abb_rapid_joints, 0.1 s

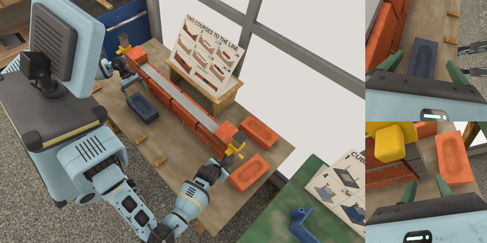R joints 8 60 -4 104 -137 42 21, 489 -490 137, 71 0 -71, 0 -100 0, 50. L joints 38 36 -27 107 -102 82 -55, 422 149 160, -1 -68 -74, -100 1 0, 110. Torso joints 476. Base. Camera 75 -637 1191, 35 39 -85, 74 -67 0
T_ROB_R: MoveAbsJ [8.1,60.2,-3.7,104.0,-136.6,41.8,21.1], vmax, fine, tool0;
T_ROB_R: g_MoveTo 49.8;
T_ROB_L: MoveAbsJ [38.0,36.3,-27.3,107.0,-101.8,81.7,-54.6], vmax, fine, tool0;
T_ROB_L: g_MoveTo 109.8;
Set_torso [475.6];
Set_base [0.0,0.0,0.0];

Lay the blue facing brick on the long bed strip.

T_ROB_R: MoveAbsJ [8.1,60.2,-3.6,104.0,-136.6,41.8,21.1], vmax, fine, tool0;
T_ROB_L: MoveAbsJ [34.9,36.7,-26.3,103.1,-102.2,80.1,-60.7], vmax, fine, tool0;
Set_base [-0.1,-0.1,0.0];
